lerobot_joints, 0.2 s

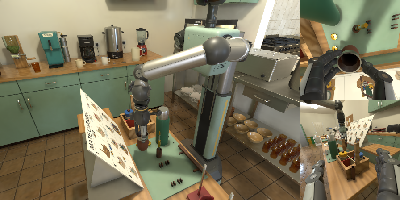R joints -21 36 13 111 -53 28 115, 448 -197 188, 50 87 -3, 87 -50 -1, 126, tips 0 -75 145, 23 74 147, 0 74 147, -23 74 147. L joints 102 29 -122 76 -67 16 32, 624 247 154, 0 0 -100, 26 96 0, 49, tips 0 32 145, 23 -28 146, 0 -35 147, -23 -26 146. Torso joints 773. Base. Camera 851 810 682, -38 -79 -48, -90 43 0
{"right_j1.pos": -20.8, "right_j2.pos": 35.6, "right_j3.pos": 13.0, "right_j4.pos": 111.3, "right_j5.pos": -53.1, "right_j6.pos": 27.7, "right_j7.pos": 115.1, "right_grip.pos": 100, "right_thumb_x.pos": 0.0, "right_thumb_y.pos": -75.3, "right_thumb_z.pos": 145.1, "right_index_x.pos": 23.0, "right_index_y.pos": 73.6, "right_index_z.pos": 146.7, "right_middle_x.pos": 0.0, "right_middle_y.pos": 73.6, "right_middle_z.pos": 146.7, "right_ring_x.pos": -23.0, "right_ring_y.pos": 73.6, "right_ring_z.pos": 146.7, "left_j1.pos": 102.2, "left_j2.pos": 28.9, "left_j3.pos": -121.8, "left_j4.pos": 75.8, "left_j5.pos": -67.2, "left_j6.pos": 16.3, "left_j7.pos": 32.0, "left_grip.pos": 39, "left_thumb_x.pos": 0.0, "left_thumb_y.pos": 32.3, "left_thumb_z.pos": 144.7, "left_index_x.pos": 23.0, "left_index_y.pos": -28.1, "left_index_z.pos": 146.1, "left_middle_x.pos": 0.0, "left_middle_y.pos": -34.9, "left_middle_z.pos": 147.0, "left_ring_x.pos": -23.0, "left_ring_y.pos": -26.2, "left_ring_z.pos": 145.9, "t1.pos": 772.6, "forward.pos": 0.0, "left.pos": 0.0, "turn_left.pos": 0.0}

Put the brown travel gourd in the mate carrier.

{"right_j1.pos": -20.7, "right_j2.pos": 35.6, "right_j3.pos": 13.0, "right_j4.pos": 111.2, "right_j5.pos": -53.1, "right_j6.pos": 27.7, "right_j7.pos": 115.1, "right_grip.pos": 100, "right_thumb_x.pos": 0.0, "right_thumb_y.pos": -75.3, "right_thumb_z.pos": 145.1, "right_index_x.pos": 23.0, "right_index_y.pos": 73.6, "right_index_z.pos": 146.8, "right_middle_x.pos": 0.0, "right_middle_y.pos": 73.6, "right_middle_z.pos": 146.8, "right_ring_x.pos": -23.0, "right_ring_y.pos": 73.6, "right_ring_z.pos": 146.8, "left_j1.pos": 105.4, "left_j2.pos": 22.4, "left_j3.pos": -122.7, "left_j4.pos": 72.0, "left_j5.pos": -69.2, "left_j6.pos": 21.6, "left_j7.pos": 28.7, "left_grip.pos": 27, "left_thumb_x.pos": 0.0, "left_thumb_y.pos": 19.3, "left_thumb_z.pos": 141.7, "left_index_x.pos": 23.0, "left_index_y.pos": -23.1, "left_index_z.pos": 145.1, "left_middle_x.pos": 0.0, "left_middle_y.pos": -19.9, "left_middle_z.pos": 144.0, "left_ring_x.pos": -23.0, "left_ring_y.pos": -24.2, "left_ring_z.pos": 145.1, "t1.pos": 772.9, "forward.pos": 0.1, "left.pos": 0.0, "turn_left.pos": 0.0}
